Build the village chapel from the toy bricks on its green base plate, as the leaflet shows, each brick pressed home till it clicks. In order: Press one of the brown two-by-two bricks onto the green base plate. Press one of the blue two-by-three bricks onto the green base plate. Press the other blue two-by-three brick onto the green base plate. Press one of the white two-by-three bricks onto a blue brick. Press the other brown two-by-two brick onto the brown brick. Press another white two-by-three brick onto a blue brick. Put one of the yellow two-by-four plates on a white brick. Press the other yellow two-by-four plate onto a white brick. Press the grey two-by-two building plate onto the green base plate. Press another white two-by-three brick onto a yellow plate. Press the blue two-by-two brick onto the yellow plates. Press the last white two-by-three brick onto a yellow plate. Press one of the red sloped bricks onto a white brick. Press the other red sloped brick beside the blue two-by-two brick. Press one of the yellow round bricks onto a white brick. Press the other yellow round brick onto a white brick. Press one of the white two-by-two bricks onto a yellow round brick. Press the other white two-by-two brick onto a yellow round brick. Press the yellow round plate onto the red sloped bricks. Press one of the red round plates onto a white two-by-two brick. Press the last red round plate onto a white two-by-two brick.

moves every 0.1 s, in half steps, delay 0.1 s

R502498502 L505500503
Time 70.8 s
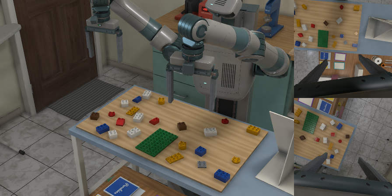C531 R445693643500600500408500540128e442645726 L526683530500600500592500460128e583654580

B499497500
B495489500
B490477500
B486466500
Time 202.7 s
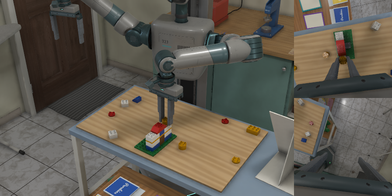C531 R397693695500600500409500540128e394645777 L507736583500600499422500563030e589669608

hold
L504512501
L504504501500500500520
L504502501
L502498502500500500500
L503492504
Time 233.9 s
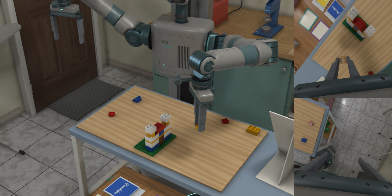C531 R397693695500600500409500540128e394645777 L535725559501600500475500597030e604673608

L388478547500452502500
L388482547500452502500
L388490549500452500500
L396506546500452500500
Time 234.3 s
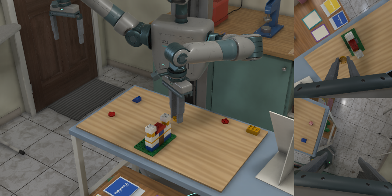C531 R397693695500600500409500540128e394645777 L514721567501600500447500585030e589667609

L409522540500454500500
L443542527500460502500
L475552512498470502500
L498540502498482502500
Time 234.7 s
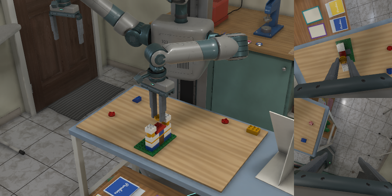C531 R397693695500600500409500540128e394645778 L500725573501600500428501569030e576667610

L504520501
hold
hold
hold
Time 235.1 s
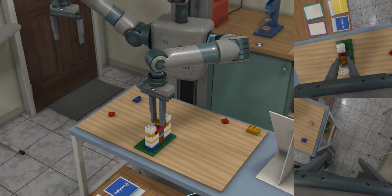C531 R397693695500600500409500540128e394645778 L499730573500600500422500563030e577669609

L502502502
L502506502
L502510502
L504510499
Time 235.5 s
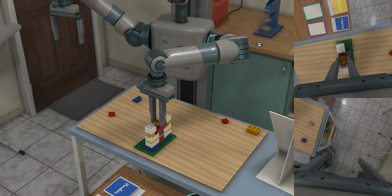C531 R397693695500600500409500540128e394645778 L499731574500600500422500563030e577669608

L506506499
L506502499
L506502501
L505502505
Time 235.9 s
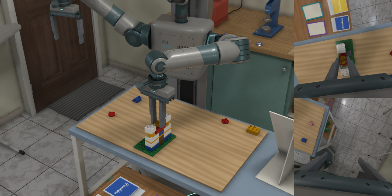C531 R397693695500600500409500540128e394645778 L499732573500600500422500563030e577670608

L501502506
L499502504
L498502500
L500502498
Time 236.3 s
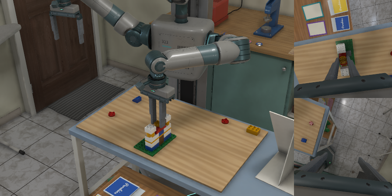C531 R397693695500600500409500540128e394645777 L499732574500600499422501563030e577670608

L504502497
L506504497
L506508499
L504512501
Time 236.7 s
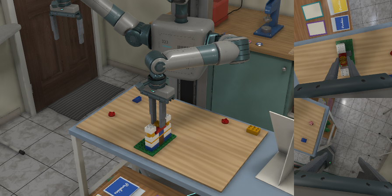C531 R397693695500600500409500540128e394645777 L499732573500600500422500563030e577670608

L502520502
L502526502e493508497
L502522502
hold
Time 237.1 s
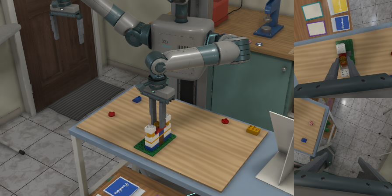C531 R397693695500600500409500540128e394645777 L499733573500600499422500563030e577670608

hold
L502512502
L502502502502500500514
L502500502502500500507
L502494502
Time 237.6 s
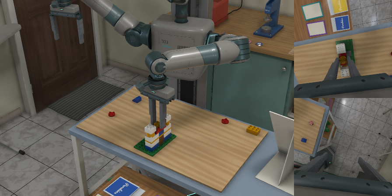C531 R397693695500600500409500540128e394645777 L499733573500600499422500563033e577670608

L504476501
L505468503
L502472502
hold
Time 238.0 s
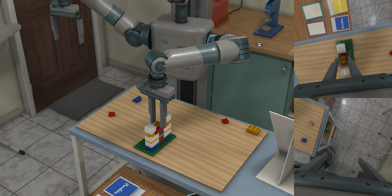C531 R397693695500600500409500540128e394646778 L499731573500600500422500563037e577669609

L502494500
hold
hold
L502498502500500500471
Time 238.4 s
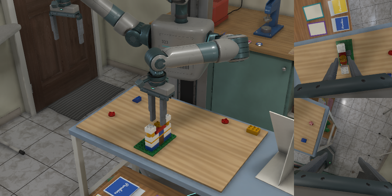C531 R397693695500600500409500540128e394646778 L499729573500600500422500563037e576668609

hold
hold
hold
L504500501
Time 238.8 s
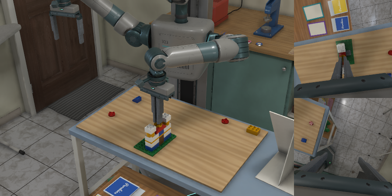C531 R397693695500600500409500540128e394646778 L499729573500600500422500563007e576668609

L504504501
L504512501
L502518502
L502522502
L502522502
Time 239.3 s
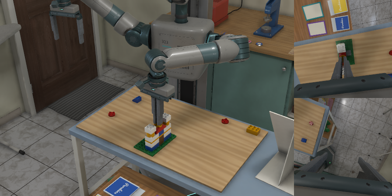C531 R397693695500600500409500540128e394645778 L499730573500600500422500563007e577669609

hold
hold
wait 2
L502508502
L502492502500500500540
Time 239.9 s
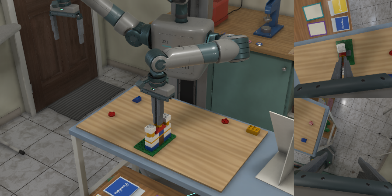C531 R397693695500600500409500540128e394645777 L499730573500600500422500563007e577669609

L502470502500500500540
L511450504500502500525
L544450522500508500500
L583470540500516500500
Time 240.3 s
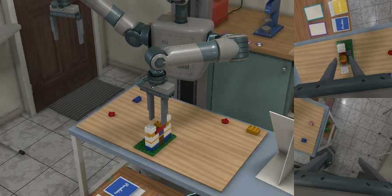C531 R397693694500600500409500540128e394646777 L499726573500600500422500563050e576667609

L611490552500522500500e620488504
L619502555500524500500e626496508
L617508555502524500500e625506512
L616512558502524500500e621516514
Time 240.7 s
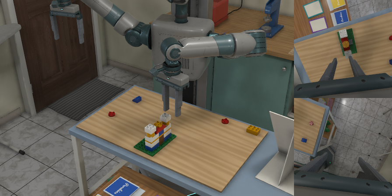C531 R397693695500600500409500540128e394645778 L516723581500600499430501572050e596664611

L616516558502524500500e618522519
L618522557502524500500e617526523
L615526556502524500500
L615532556502524500500
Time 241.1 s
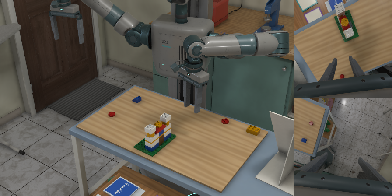C531 R397693695500600500409500540128e394646777 L536726591500600499442501581050e618667614

L611538554502524500500
L609546553502524498500
L602558550502524498500
L594568547502524498500
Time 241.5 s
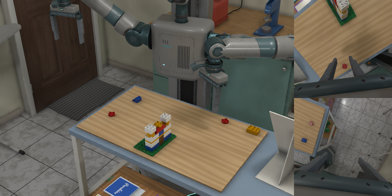C531 R397693695500600500409500540128e394645777 L556733601499600499455501589050e639675621

L574568538502520500500e568550534
L552560527502516500500
L526536514502510500500
L511516508
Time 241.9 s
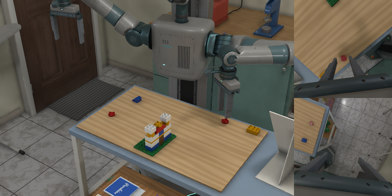C531 R398693695500600500409500540128e394645777 L570745607499600499467500594050e653685627

hold
hold
hold
L500520502500500500494
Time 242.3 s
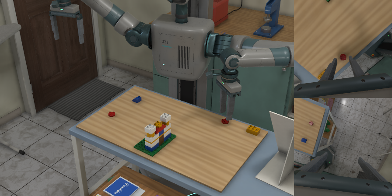C531 R397693695500600500409500540128e394645777 L572747608500600500469500595050e654686628

L500538502500500500490
L500544502
L500532502500500500497
L500518502
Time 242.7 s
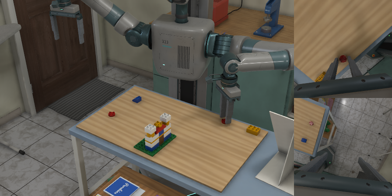C531 R397693695500600500409500540128e394645777 L572752608500600500469500595040e655689627

L500508502
hold
hold
L500498500500500500496
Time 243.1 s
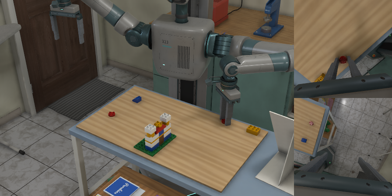C531 R397693695500600500409500540128e394645777 L572755608500600500469500595037e655690627

hold
L500498502500500500497
hold
hold
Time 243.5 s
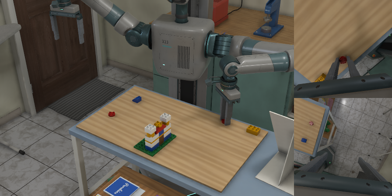C531 R397693695500600500409500540128e394645777 L572755608500600500469500595031e654690627

hold
L500482502500500500490
L498464500500498500490
L483436494498492500490
L466418487500484500500e461446485
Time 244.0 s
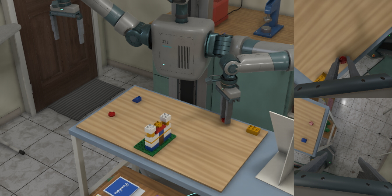C531 R397693695500600500409500540128e394645777 L571752608500600500469500595030e654689627

L442412478500478500500e440436475
L425418473500476500500
L412432469500476500500
L408444465500476500500
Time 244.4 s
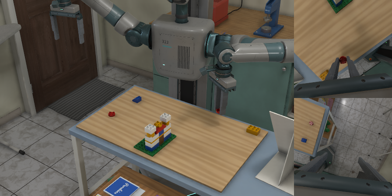C531 R397693695500600500409500540128e394646777 L564740605500600500459499591030e645679623

L404454464498476500500
L399462462498476500500
L397468461498476502500e395462471
L395474459498476502500e393466475
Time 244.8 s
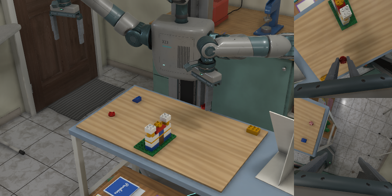C531 R397693695500600500409500540128e394646777 L545729598500600501444500583030e627670617

L395480459498476502500
L395486461498476500500
L395490461498476500500
L397494461498476500500
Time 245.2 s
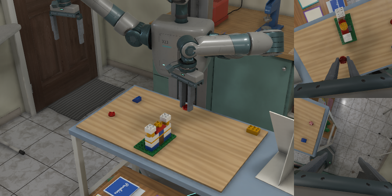C531 R397693695500600500409500540128e394645777 L526725590500600501432499574030e607665612

L412500465498480502500
L433504472498484502500
L463502483
hold
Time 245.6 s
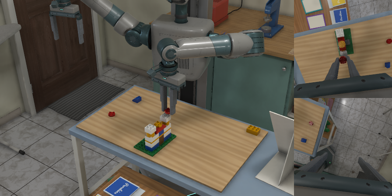C531 R397693695500600500409500540128e394646777 L508725584500600501423499564030e589664610

L500500500
hold
hold
hold
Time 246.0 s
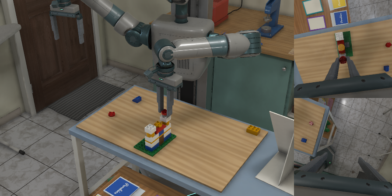C531 R397693695500600500409500540128e394646778 L506725583499600500422499563030e587665610

hold
L502502502
L502508502500498500500
L502512502
L502510500
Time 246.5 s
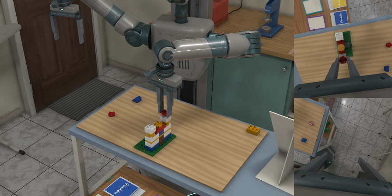C531 R397693695500600500409500540128e394646778 L506726583500600500422499562030e587665610

L504506499
L506502497
L504502497
L500502498
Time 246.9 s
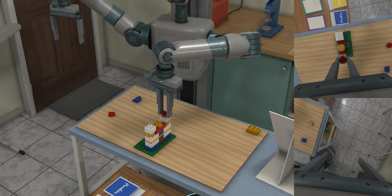C531 R397693695500600500409500540128e394646778 L506727583499600501422499562030e587666610

L498502502
L499502504
L503502506
L507502505
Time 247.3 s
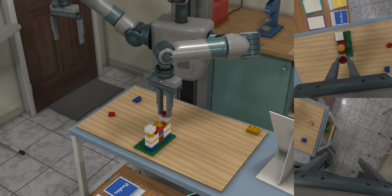C531 R397693695500600500409500540128e394646777 L506727583500600500422500562030e587666610

L508502501
L508504499
L504508499
L502514502
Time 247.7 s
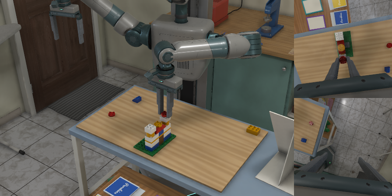C531 R397693695500600500409500540128e394646778 L506727583499600500422499562030e588666610

L502520502
L502526502
hold
hold
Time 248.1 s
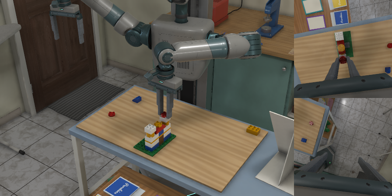C531 R397693695500600500409500540128e394645777 L506728583499600500422500562030e588666609

hold
L504512501
L504502501502500500515
L504500501502500500507e496494503
Le496494503
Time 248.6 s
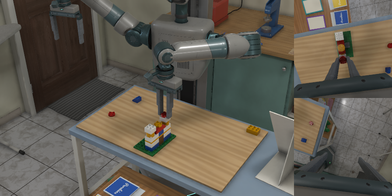C531 R397693695500600500409500540128e394646777 L506728583500600500422500562036e587666609

hold
L503492504
L502482502
L502474500
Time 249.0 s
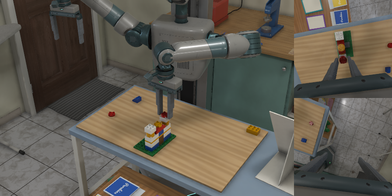C531 R397693695500600500409500540128e394646778 L506728583500600500422500562037e587665610

L502476500
L502484502
hold
hold
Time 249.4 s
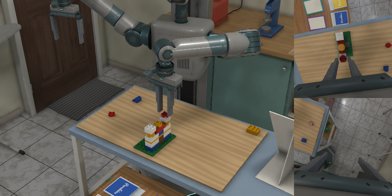C531 R397693695500600500409500540128e394646777 L506724583500600500422500562037e587663611

hold
L502500502500500500471
hold
hold
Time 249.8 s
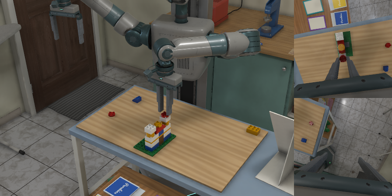C531 R397693695500600500409500540128e394646777 L506724583500600500422500562013e587663611

hold
L504502501
L504506501
L502514500
L502520500
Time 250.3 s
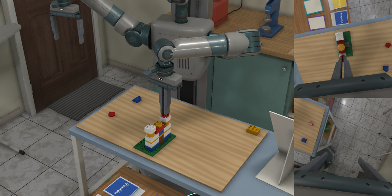C531 R397693695500600500409500540128e394646777 L506725583500600500422500562007e587664611

L502520502
L502522502
hold
hold
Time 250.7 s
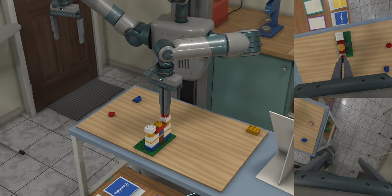C531 R397693695500600500409500540128e394645777 L506725583500600499422500562007e587664610

hold
L502508500
L502492500502500500540
L502470500502500500540
L499452506500500502538
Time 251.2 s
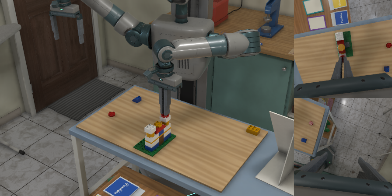C531 R397693695500600500409500540128e394646777 L506725583500600500422500562012e587664610

L472458528498492502500
L441482553498482500500
L417510567500476498500
L409522570500474500500
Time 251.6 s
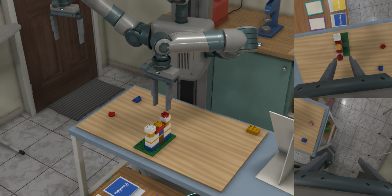C531 R397693695500600500409500540128e394646778 L501719587499600500419500559050e583661612

L411530570500474500500e423492513
L415530569500474502500e421494516
L415532569500474502500e420498518
L415534569500474502500
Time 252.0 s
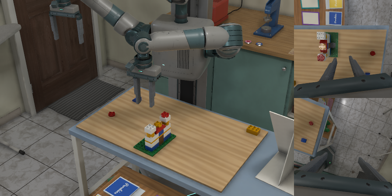C531 R397693695500600500409500540128e394645777 L485724599500600500410500544050e569659615

L415538569500476500500
L415540567500476500500
L417544567500474502500
L419546565500474502500
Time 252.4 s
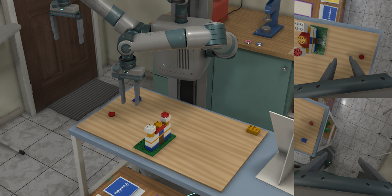C531 R397693695500600500409500540128e394645777 L469731612501600500404501530050e554659619

L423552564500474502500
L426554560500476502500
L439554550500478502500
L455546537500484502500
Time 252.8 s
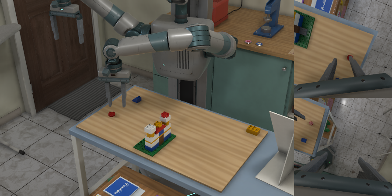C531 R397693695500600500409500540128e394645777 L454740623500600500401500513050e539663623

L477530522500490500500
hold
hold
hold
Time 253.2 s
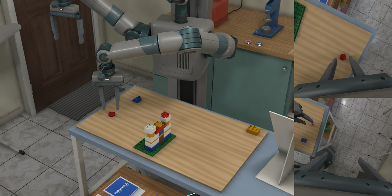C531 R397693695500600500409500540128e394645777 L448747628501600500400501506050e532666626

hold
hold
L502518500498500502494
L502538500498500502490
L502542500
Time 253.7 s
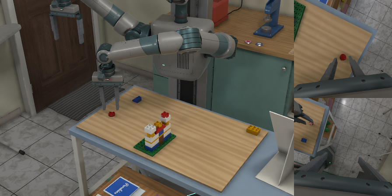C531 R397693695500600500409500540128e394645777 L448748628500600500400500506044e532666626

L502532502500500500496
L502518502
hold
hold
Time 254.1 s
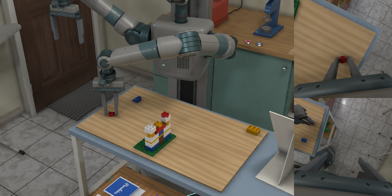C531 R397693695500600500409500540128e394645777 L448754628500600500400500506036e531669624

hold
L502500500500500500497
hold
L502498502500500500497
